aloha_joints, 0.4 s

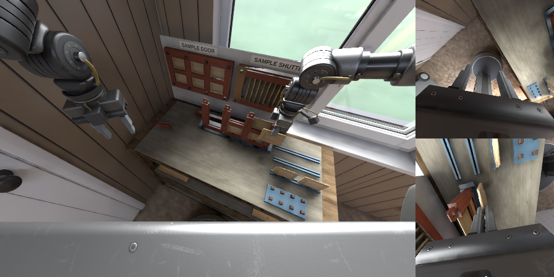R joints 107 39 -116 110 -72 7 94, 497 -292 233, 0 0 -100, -91 42 0, 5. L joints 143 38 -125 137 -61 28 20, 378 259 389, 0 0 -100, 29 -96 0, 56. Torso joints 762. Base. Head 0 54. Camera 123 -1 708, 58 0 -81, 0 -100 0
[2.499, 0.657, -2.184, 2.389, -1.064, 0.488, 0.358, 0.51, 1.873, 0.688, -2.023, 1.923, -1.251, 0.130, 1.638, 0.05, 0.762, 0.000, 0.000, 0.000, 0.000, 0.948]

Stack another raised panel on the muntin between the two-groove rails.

[2.498, 0.657, -2.184, 2.390, -1.063, 0.487, 0.358, 0.51, 1.964, 0.455, -2.031, 1.662, -1.257, 0.324, 1.612, 0.00, 0.762, 0.000, 0.000, 0.000, 0.001, 0.948]
